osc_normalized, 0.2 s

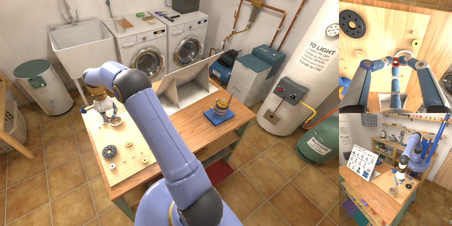R 628 127 103, 1 1 -100, 94 -35 0, 15, tips 0 -16 146, 14 8 147, -14 7 146. Base. Head -29 49. Camera 9 114 754, 58 -32 -75, -48 -88 0

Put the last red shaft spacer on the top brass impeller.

[-0.088, -0.267, 0.061, -0.005, -0.001, -0.073, 0.99, 0.000, 0.000, 0.000, 0.000, 0.000, 0.000, 0.000, 0.000, 0.000, 0.000, 0.000, 0.000, 0.000, 0.000]
